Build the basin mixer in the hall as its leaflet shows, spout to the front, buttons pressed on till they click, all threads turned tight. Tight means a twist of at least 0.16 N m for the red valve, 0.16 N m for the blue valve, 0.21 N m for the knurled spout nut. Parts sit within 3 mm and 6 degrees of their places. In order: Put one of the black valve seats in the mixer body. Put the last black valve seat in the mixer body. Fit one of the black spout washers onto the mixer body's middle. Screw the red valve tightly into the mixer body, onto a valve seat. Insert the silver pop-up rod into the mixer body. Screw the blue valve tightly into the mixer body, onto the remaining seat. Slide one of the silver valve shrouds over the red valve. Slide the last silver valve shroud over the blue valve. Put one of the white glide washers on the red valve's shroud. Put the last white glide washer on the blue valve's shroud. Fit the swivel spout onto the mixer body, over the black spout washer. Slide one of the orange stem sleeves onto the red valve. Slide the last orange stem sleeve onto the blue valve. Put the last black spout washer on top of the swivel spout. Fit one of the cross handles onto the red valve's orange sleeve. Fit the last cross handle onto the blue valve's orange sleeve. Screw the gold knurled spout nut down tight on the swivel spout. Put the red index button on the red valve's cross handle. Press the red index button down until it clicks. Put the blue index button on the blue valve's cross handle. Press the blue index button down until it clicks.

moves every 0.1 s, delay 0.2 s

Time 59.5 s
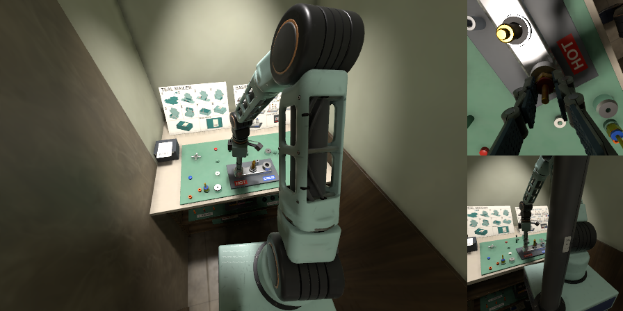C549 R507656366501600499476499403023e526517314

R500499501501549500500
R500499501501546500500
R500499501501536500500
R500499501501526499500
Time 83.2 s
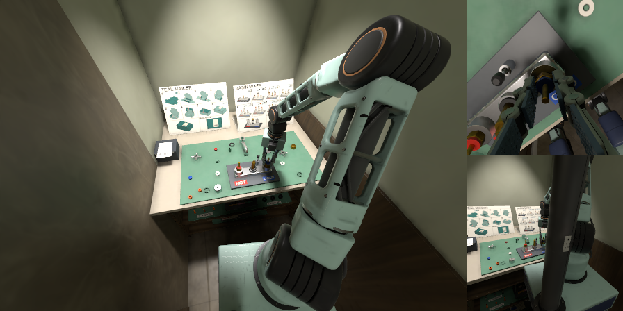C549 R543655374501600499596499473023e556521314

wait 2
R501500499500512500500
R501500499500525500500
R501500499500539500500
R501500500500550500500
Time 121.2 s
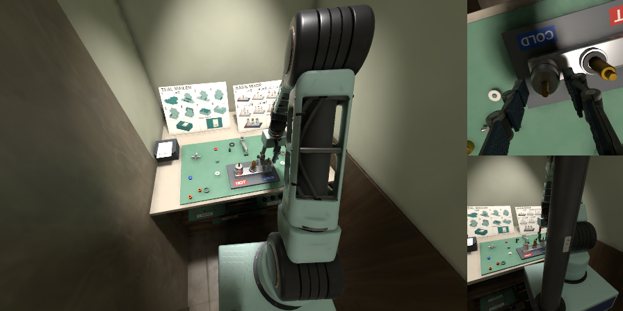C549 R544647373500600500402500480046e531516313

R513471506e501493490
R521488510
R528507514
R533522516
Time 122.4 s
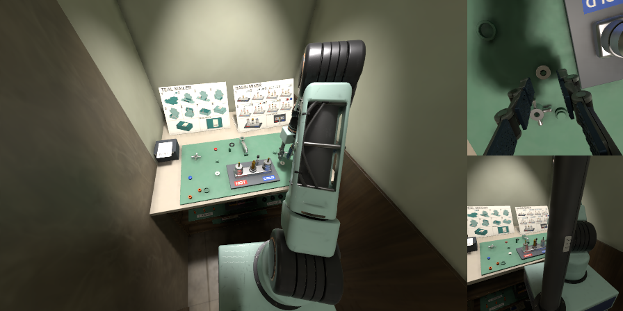C549 R569660386500600499402500480036e543530327

R499500500
hold
R500505500
R500515500
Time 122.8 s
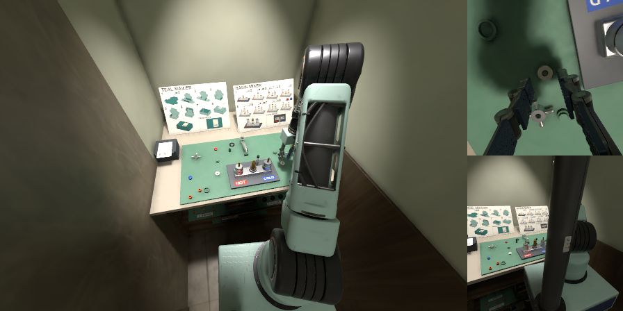C549 R569660386500600499402500480036e543530327

R500522500
R500521500
R500513501
R500506500
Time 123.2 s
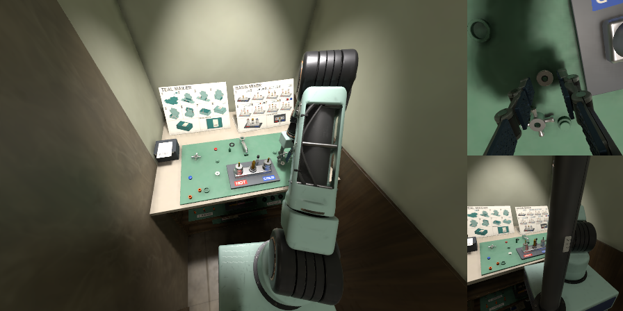C549 R569668386500600499402500480036e544534331

hold
hold
R500500500500500500476
hold
hold
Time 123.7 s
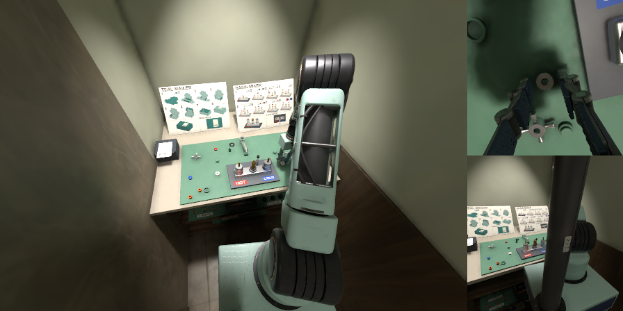C549 R569669386500600499402500480036e544535331

hold
hold
hold
hold
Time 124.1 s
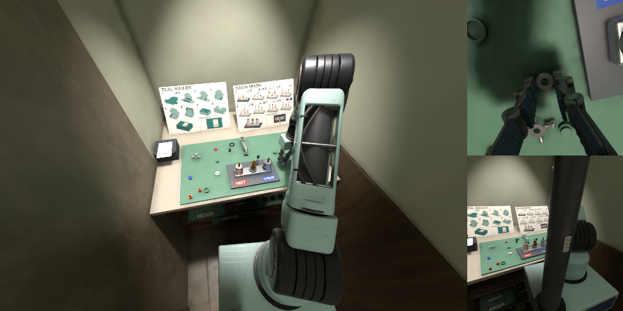C549 R569669386500600499402500480023e544535331

hold
R500489500
R499476499
R495463498
R490455496
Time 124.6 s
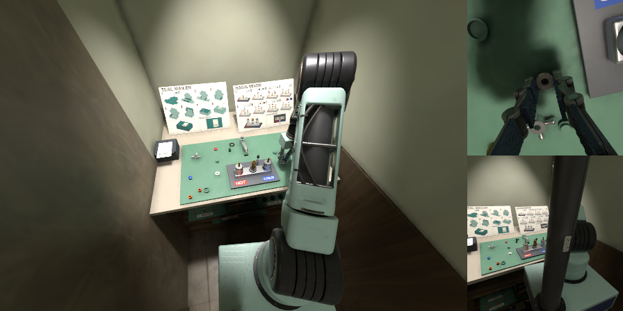C549 R569664386500600500402500480023e544532329

R481454494
R472459491
R464467489
R458473487
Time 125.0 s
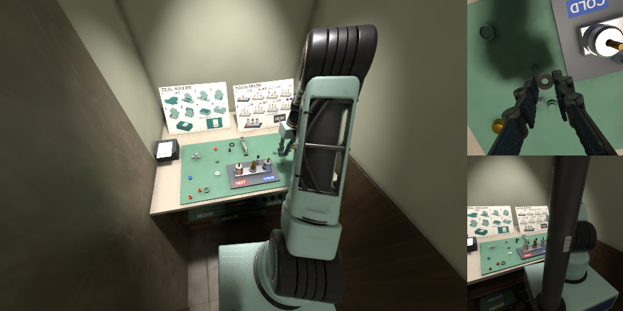C549 R559644383501600500402501480023e538521318

R455479486
R453485485
R452491485
R450495485
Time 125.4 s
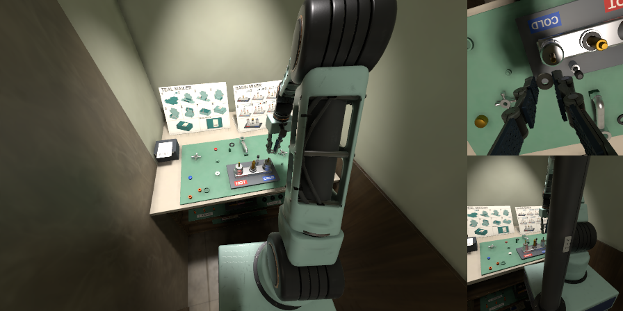C549 R542636378501600500402501480023e529513308

R451499485
R452503485
R454508486
R458512487e482501498
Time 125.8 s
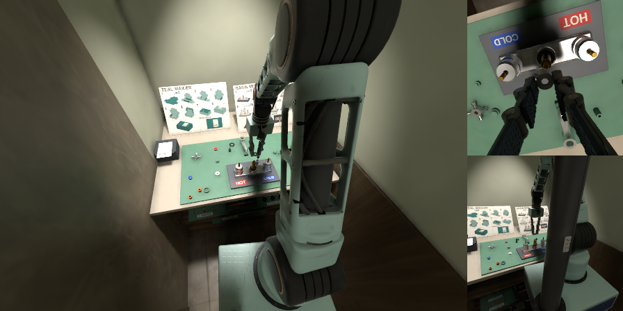C549 R518635370501600500402501480023e522510302

R471515491
R483514495
R494508499
R499503499
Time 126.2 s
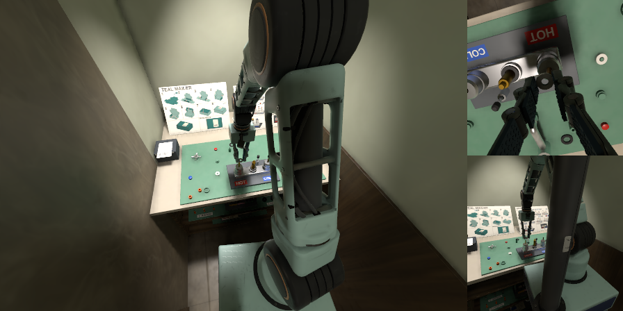C549 R507641367501600499402501480023e516511303

hold
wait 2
R500501500
R500503500
R500504500
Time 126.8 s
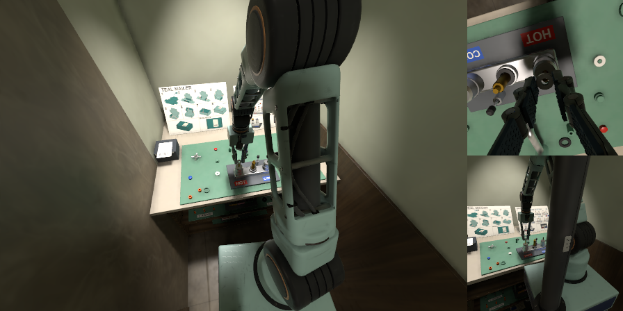C549 R507642367501600499402501480023e516512303

R500504500
R500505500
R500505500
R500506500
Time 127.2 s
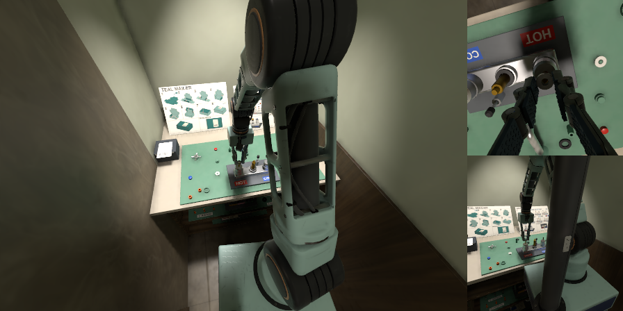C549 R507644367501600499402501480023e516512304

R500506500
R500506500
R500505500
R500505500
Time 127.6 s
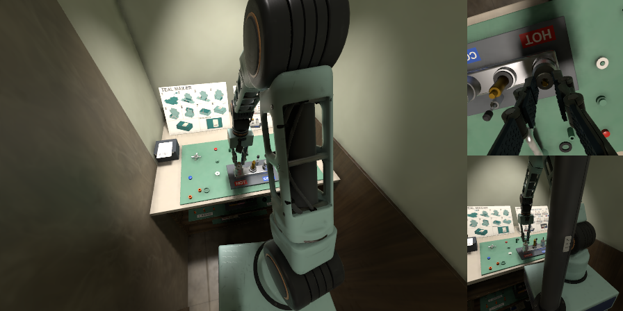C549 R507646366501600499402501480023e515513306

R500506501
R500506501
R500505500
R500505500
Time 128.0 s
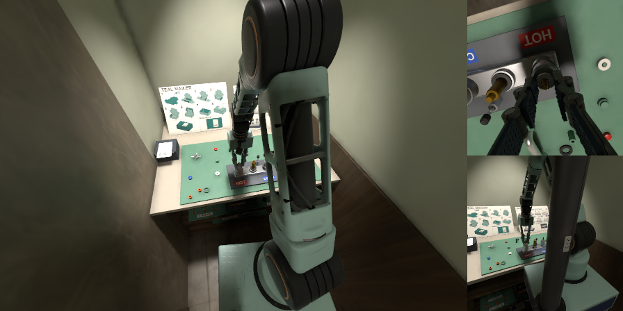C549 R507648367501600499402501480023e515514307

R500504500
hold
hold
R500501500500500500512
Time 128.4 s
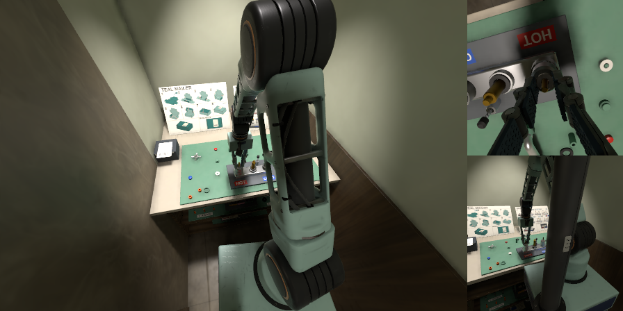C549 R507650367501600499402501480023e515515308

hold
hold
hold
R500496500
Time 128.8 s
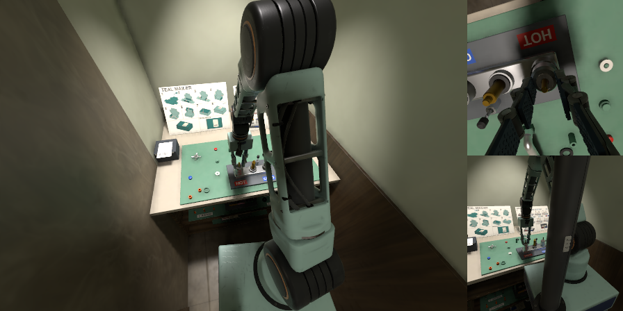C549 R507650367501600499402501480035e515515308

R500485500
R499475500
R495471500
R487476500
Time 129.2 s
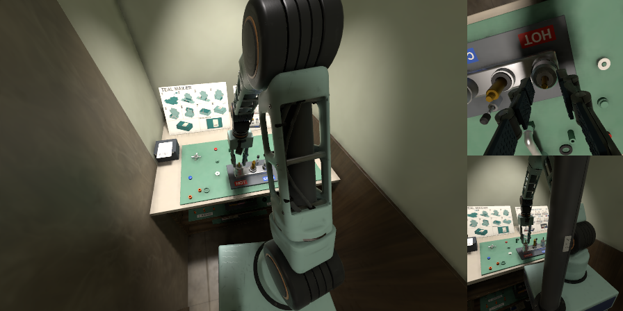C549 R507644367501600500402500480035e516513305

R474491502
R463508503
R457523503
R459532503
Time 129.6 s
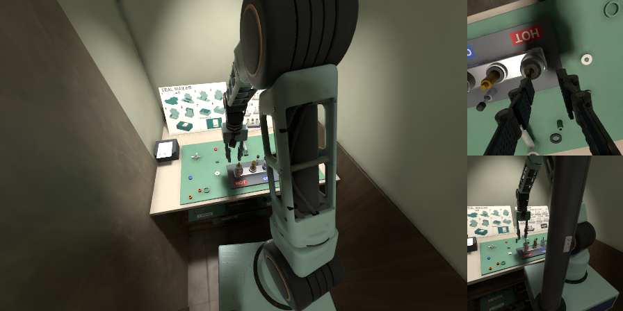C549 R494641367501600499402501480035e512512303

R463537503
R471536503
R482529502
R492520500
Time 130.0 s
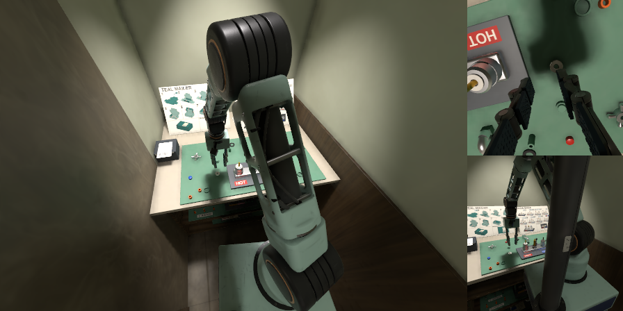C549 R480657369501600499402501480035e502522312

R498510500
hold
hold
hold
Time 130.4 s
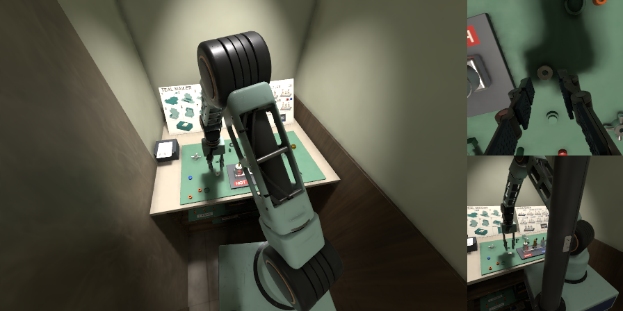C549 R479660369501600499402501480035e500525314

R500511500
R500521500
R500522500
R500516500
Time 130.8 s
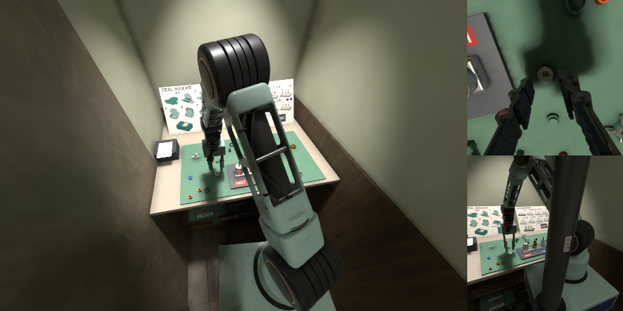C549 R479665369501600499402501480035e499527317

R500509500
hold
hold
R500499500500500500477
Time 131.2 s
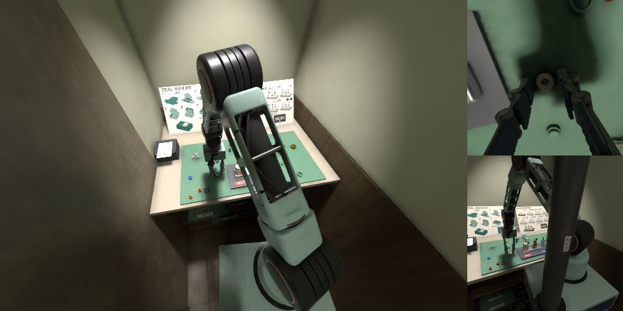C549 R479670369501600499402501480035e498530319

hold
R500500500
hold
hold
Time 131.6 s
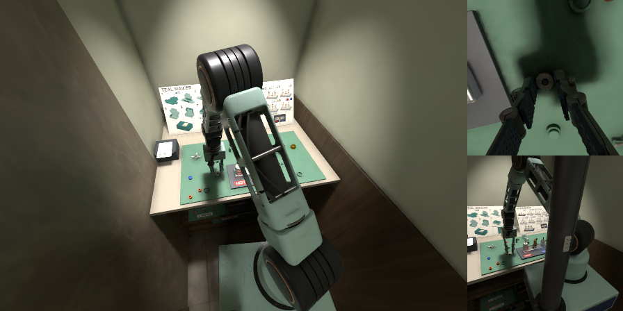C549 R479669369501600499402501480023e498530319

hold
hold
hold
R500489500
R501476500
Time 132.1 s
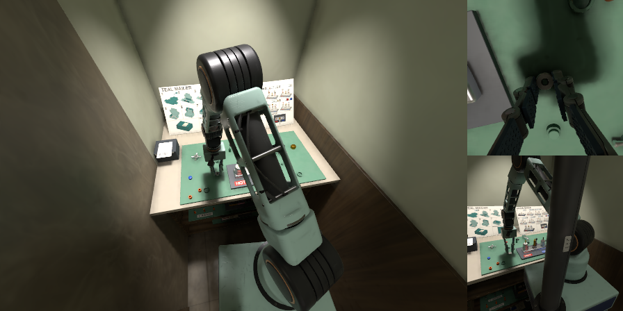C549 R479669369501600499402501480023e498530319

R505463500
R510455500
R520454501
R529460502
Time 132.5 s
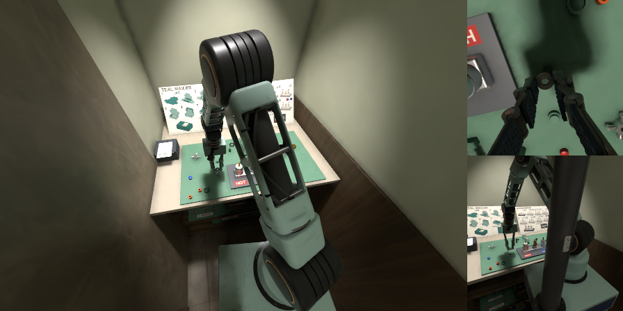C549 R481654369500600500402500480023e503521311

R538466503
R543472504
R546480504
R549486504
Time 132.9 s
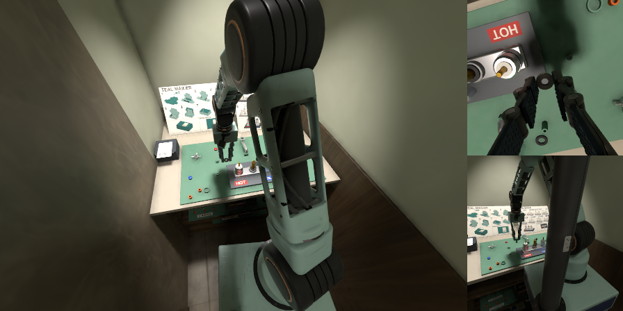C549 R496639370500600500402500480023e513513304

R551491504
R552494504
R552499504
R551503504
